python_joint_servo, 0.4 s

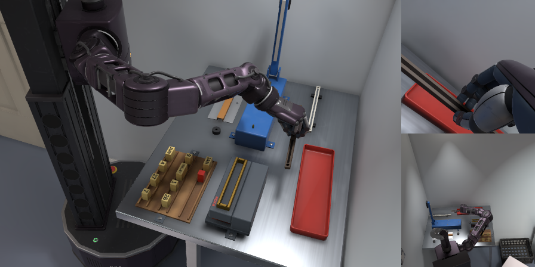R joints 117 58 -124 106 49 -57 82, 585 -289 118, 24 -5 -97, 92 -30 25, 9, tips 13 28 104, 20 49 105, 5 50 105, -8 34 48, -18 34 44. Torso joints 561. Base. Camera 350 -996 778, 0 73 -68, 100 1 0
arm.servo_j([2.044, 1.014, -2.158, 1.844, 0.851, -1.001, 1.435])
arm.gripper.move(0.009)
arm.move_thumb(0.013, 0.028, 0.104)
arm.move_index(0.020, 0.049, 0.105)
arm.move_middle(0.005, 0.050, 0.105)
arm.move_ring(-0.008, 0.034, 0.048)
arm.move_little(-0.018, 0.034, 0.044)
torso.move(0.561)
base.move(0.000, 0.000, 0.000)

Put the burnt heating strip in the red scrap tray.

arm.servo_j([1.936, 0.974, -2.092, 1.359, 1.355, -0.896, 0.805])
arm.gripper.move(0.000)
arm.move_thumb(0.014, 0.037, 0.101)
arm.move_index(0.019, 0.044, 0.103)
arm.move_middle(0.005, 0.045, 0.103)
arm.move_ring(-0.008, 0.035, 0.048)
torso.move(0.562)
